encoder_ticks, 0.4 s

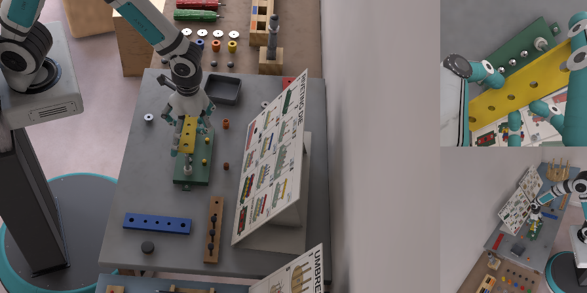R joints 31 18 123 0 39 -7, 431 -220 138, 0 0 -100, 92 -39 0, 44, tips 0 -31 133, 98 -33 141, 16 24 133, -16 24 133, -97 -33 142. Torso joints 686. Base. Camera 191 -1216 1346, 19 59 -79, 95 -31 0
2396,2247,3449,2045,2494,1967,44,0,-31,133,98,-33,141,16,24,133,-16,24,133,-97,-33,142,686,0,0,2048

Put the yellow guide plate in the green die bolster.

2392,2265,3467,2034,2439,1984,28,0,-17,125,93,-30,144,18,12,128,-17,10,126,-94,-31,143,686,0,0,2048
